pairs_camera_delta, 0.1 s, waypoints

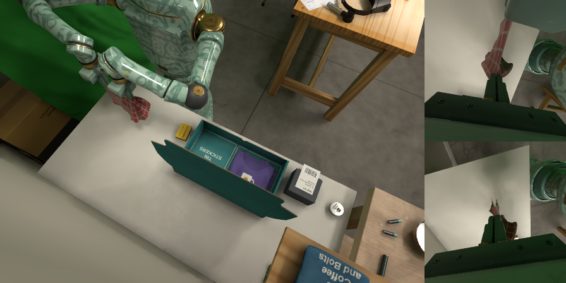R -444 -240 1012, 2 41 91, 47 -81 35, 2. L -338 -187 989, -7 36 93, 46 -81 35, 2. Base. Camera 1864, 2 -39 -92

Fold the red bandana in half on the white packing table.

R: position x=-1 y=+0 z=+0 rotation rx=+0.3 ry=-0.3 rz=-0.8 grip=-2 | L: position x=+0 y=+0 z=+0 rotation rx=-0.3 ry=-0.4 rz=-1.0 grip=+3 | base forward=+0 left=+0 turn_left=+0.0
